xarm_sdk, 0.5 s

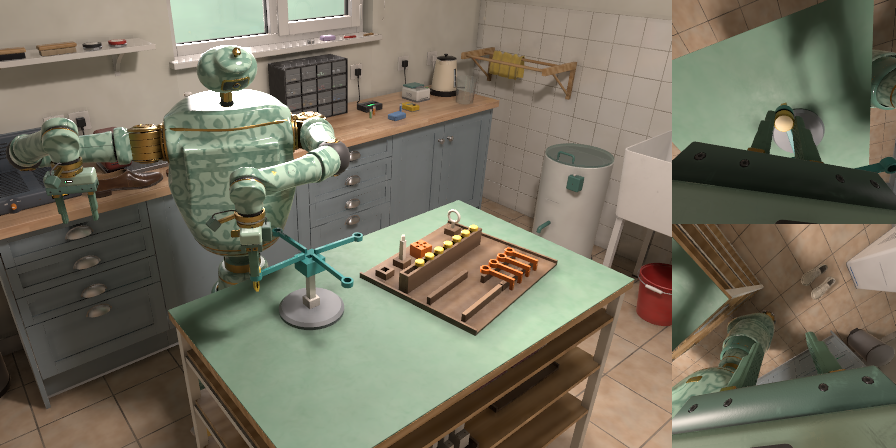R 336 -394 274, -1 0 -100, 1 -100 0, 60. L 551 18 196, 0 0 -100, -99 10 0, 25. Base. Camera 1694 -28 904, -87 19 -47, 21 98 -1
right.set_servo_cartesian([336.1, -393.7, 274.4, 179.9, 0.8, 0.8])
right.set_gripper_position(463)
left.set_servo_cartesian([551.4, 17.9, 195.9, -180.0, 0.2, -95.9])
left.set_gripper_position(196)
base.move(0.0, 0.0, 0.0)

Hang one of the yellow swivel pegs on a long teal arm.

right.set_servo_cartesian([336.1, -393.6, 274.4, 179.9, 0.8, 0.8])
left.set_servo_cartesian([551.4, 19.5, 193.8, -180.0, 0.2, -95.9])
left.set_gripper_position(0)
